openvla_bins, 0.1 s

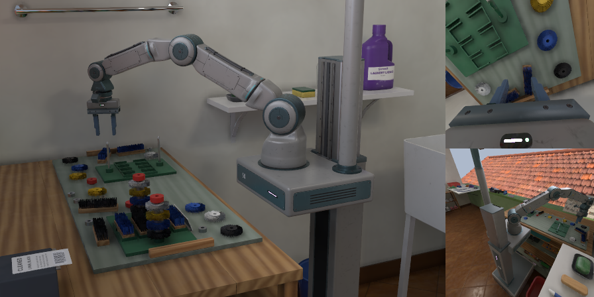R -427 -61 1982, 2 95 30, -100 2 -1, 48. Base. Camera 1465, -2 -97 -26

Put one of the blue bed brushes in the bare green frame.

123 132 139 128 129 128 111 128 128 128
